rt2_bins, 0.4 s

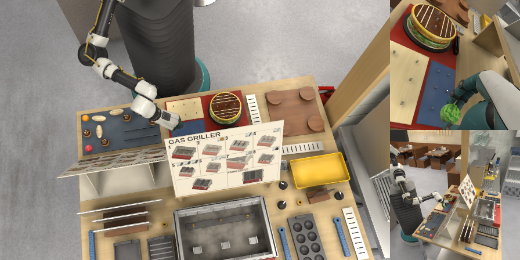R 440 -464 92, 0 0 -100, 88 47 0, 24, tips 15 26 124, 24 65 126, 7 66 125, -10 42 56, -22 42 51. Base. Camera 900 -875 1538, -23 29 -93, 81 58 -2

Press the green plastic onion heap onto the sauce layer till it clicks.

0 168 189 140 129 128 99 231 128 128 128 128 128 128 128 128 128 128 128 128 128 128 128 128 128 128
